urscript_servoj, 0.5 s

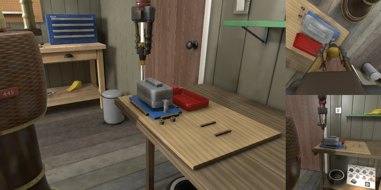R joints -61 25 31 85 0 40 136, 325 524 250, -1 -1 -100, -97 -25 1, 31. Torso joints 397. Base. Camera 956 -169 377, -63 69 -34, 74 67 0
servoj([-1.0563, 0.4361, 0.5341, 1.4821, 0.0054, 0.6926, 2.3693])
rq_move(196)
set_torso([0.397])
set_base([0.000, 0.000, 0.0000])

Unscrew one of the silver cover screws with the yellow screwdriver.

servoj([-1.0540, 0.4375, 0.5415, 1.4786, 0.0004, 0.6804, 1.2159])
rq_move(214)
